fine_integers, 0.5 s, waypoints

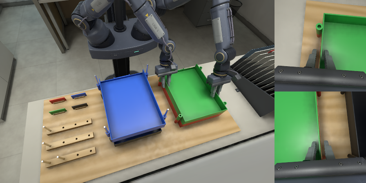R 470 153 82, 42 0 -91, 0 -100 0, 20. L 600 393 82, 42 0 -91, 0 -100 0, 20. Base. Camera 861 -148 749, -50 17 -85, 28 96 3
47020,15296,8211,30679,78,6719,2037,60004,39278,8221,-30646,-33,-6831,1999,0,0,0

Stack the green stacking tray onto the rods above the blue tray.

47075,15286,8098,30693,82,6750,0,59996,39228,8163,-30656,-70,-6840,12,8,5,1
